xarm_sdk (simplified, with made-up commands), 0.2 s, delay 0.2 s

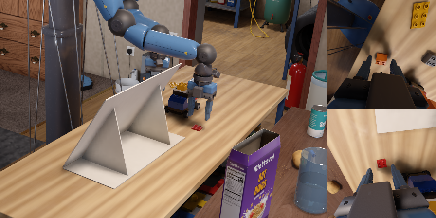R 590 -131 918, 0 0 -100, -100 -4 0, 53. L 307 58 896, 0 0 -100, 93 37 0, 54. Base. Camera 1268 -1771 1687, -41 82 -39, 88 47 7
right.set_servo_cartesian([589.9, -131.0, 917.7, -179.9, -0.2, -87.5])
right.set_gripper_position(483)
left.set_servo_cartesian([307.3, 57.9, 895.6, -179.9, 0.1, 112.0])
left.set_gripper_position(487)
base.move(0.0, 0.0, 0.0)

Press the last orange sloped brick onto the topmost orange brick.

right.set_servo_cartesian([589.9, -131.0, 917.7, -179.9, -0.2, -87.6])
left.set_servo_cartesian([307.6, 57.8, 879.3, -179.8, 0.1, 111.7])
left.set_gripper_position(125)
base.move(0.0, -0.1, 0.0)
